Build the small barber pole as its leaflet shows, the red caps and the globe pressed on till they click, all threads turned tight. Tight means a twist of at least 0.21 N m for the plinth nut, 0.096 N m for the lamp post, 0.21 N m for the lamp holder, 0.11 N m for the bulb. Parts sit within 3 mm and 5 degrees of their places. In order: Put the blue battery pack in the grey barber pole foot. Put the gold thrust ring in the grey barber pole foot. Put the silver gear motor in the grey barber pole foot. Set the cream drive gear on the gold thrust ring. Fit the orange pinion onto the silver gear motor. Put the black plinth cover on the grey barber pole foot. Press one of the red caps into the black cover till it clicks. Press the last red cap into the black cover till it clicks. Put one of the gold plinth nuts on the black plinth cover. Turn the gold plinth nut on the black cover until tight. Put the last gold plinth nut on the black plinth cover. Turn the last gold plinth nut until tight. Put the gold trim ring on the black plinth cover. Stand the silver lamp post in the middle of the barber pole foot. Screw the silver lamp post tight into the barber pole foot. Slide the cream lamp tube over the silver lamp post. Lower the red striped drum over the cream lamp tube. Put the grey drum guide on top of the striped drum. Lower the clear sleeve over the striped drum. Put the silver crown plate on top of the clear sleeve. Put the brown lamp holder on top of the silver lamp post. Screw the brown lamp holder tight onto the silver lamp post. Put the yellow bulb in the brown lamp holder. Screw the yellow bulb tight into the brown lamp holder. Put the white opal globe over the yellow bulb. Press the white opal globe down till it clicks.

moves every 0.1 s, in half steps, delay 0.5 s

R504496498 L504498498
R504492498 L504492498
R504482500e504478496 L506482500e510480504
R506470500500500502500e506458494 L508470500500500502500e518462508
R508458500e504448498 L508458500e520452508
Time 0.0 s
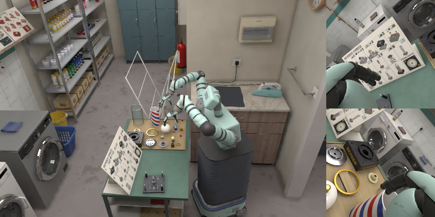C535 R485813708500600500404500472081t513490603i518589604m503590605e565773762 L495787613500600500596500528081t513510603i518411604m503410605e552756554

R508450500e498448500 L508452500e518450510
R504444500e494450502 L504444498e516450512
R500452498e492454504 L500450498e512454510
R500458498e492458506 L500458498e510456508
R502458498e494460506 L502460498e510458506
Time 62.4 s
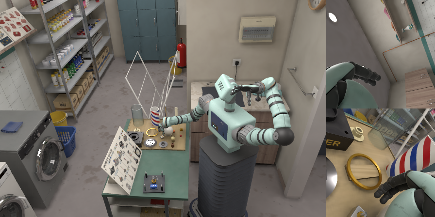C535 R474853665500600500456500590038t513514604i520565605m505565605e545828684 L584679517449521416581544462081t513510603i518411604m503410605e629711480

R502526500e499490514
R500518500
R500508500
hold
hold
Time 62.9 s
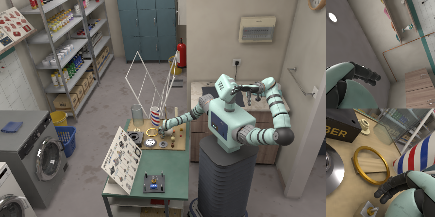C535 R474861665501600500455501589038t513514604i520565605m505565605e545826687 L583679517449521416581544462081t513510603i518411604m503410605e629711480

Rt500503500i500498500m500498500
Rt500505500i500495500m500495500
R500498500
Rt500504500i500495500m500495500
Rt500504500i500496500m500495500
Rt500504500i500496500m500495500
Rt500504500i500496500m500495500
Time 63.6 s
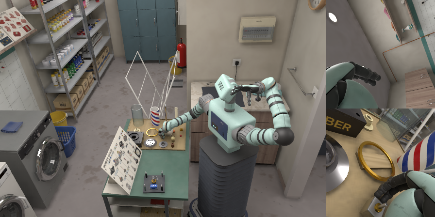C535 R474865666501600500455501589036t513515604i520564605m505564605e545824689 L584679517449521416581544462081t513510603i518411604m503410605e629711480

Rt500499500i500495500m500501500
Rt500506499i500498500m500498499
Rt501514496i499495498m500494497
R500496500t502521494i499493498m499491497
R500484500500498500500t502519494i499492497
R500470496500496500500i499491497m499491497
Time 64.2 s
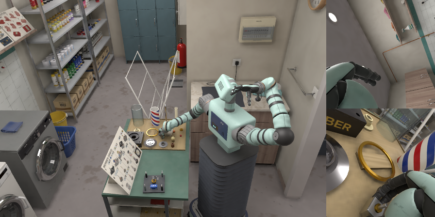C535 R474865666501600500455501589024t513521605i520557605m505557605e545824689 L583679517449521416581544462081t513510603i518411604m503410605e629711480

R499458478500488500500m500490497
R496450456500480502500
R492460427500474500500e471510470
R487476403502472500500e460516456
R485484393500472500500e459518446
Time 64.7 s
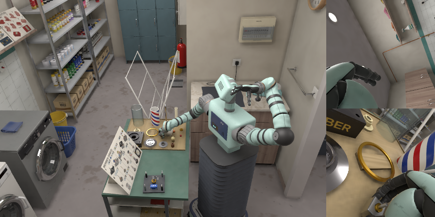C535 R474864666501600499454501589021t513523604i520556605m505556605e545824689 L583679517449521416581544462081t513510603i518411604m503410605e629711480

R487484393500472500500e459516444
R487482395500470500500
R487484395498470500500
R487484395498472500500
R487484395498472500500e453494444
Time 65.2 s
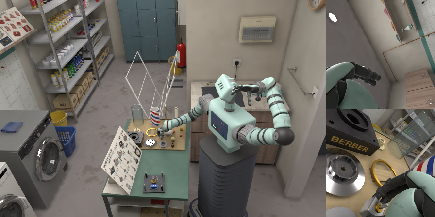C535 R472854650500600500438500579021t513522604i520556605m506556605e539827682 L584679517449521416581544462081t513510603i518411604m503410605e629711480

R487482395498472500500e449486447
R489482395498472500500e451484445
R487484395498472500500e451480445
R487484395498470500500e451474443
R487482397498470500500e453468444
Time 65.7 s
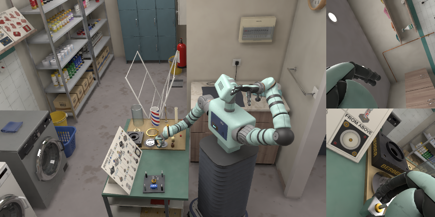C535 R468851621500600501419500559021t513522604i520556605m506556605e528830665 L583679517449521416581544462081t513510603i518411604m503410605e629711480

R489482395498472500500e453464442
R489482395498472500500
R487484397498472500500
R487484405496474500500
R490486417496476500500
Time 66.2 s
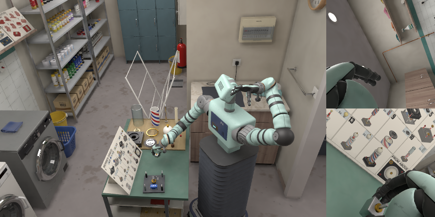C535 R465847592500600501406500535021t513522604i520556605m506556605e514825649 L583679517449521416581544462081t513510603i518411604m503410605e629711480

R495498448498484502500
R497508478498492502500
R500506494
hold
hold
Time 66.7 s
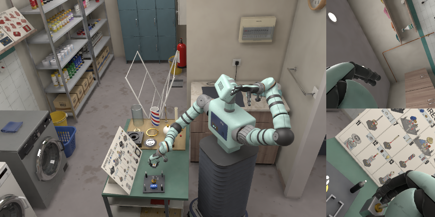C535 R461843563501600501400500510021t513522604i520556605m506556605e503815631 L583679517449521416581544462081t513510603i518411604m503410605e629711480

R500498502498500500500
hold
hold
hold
hold
